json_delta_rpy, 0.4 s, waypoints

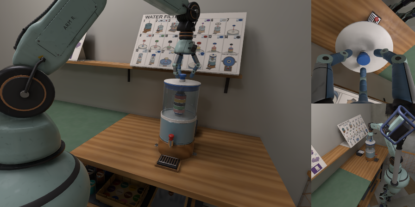R 490 -293 397, 4 -1 -100, -6 100 -2, 59, tips 0 -38 146, 33 19 147, -32 19 146. Base. Camera -274 -437 484, 90 32 -29, 35 -94 5

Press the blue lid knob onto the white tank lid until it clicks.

{"arm": {"position": {"x": 0.0, "y": 0.0, "z": 17.1}, "thumb": {"thumb_x": 0.0, "thumb_y": -0.3, "thumb_z": 0.4}, "index": {"index_x": 0.6, "index_y": 0.3, "index_z": 0.5}, "middle": {"middle_x": -0.9, "middle_y": 0.3, "middle_z": 0.5}}}
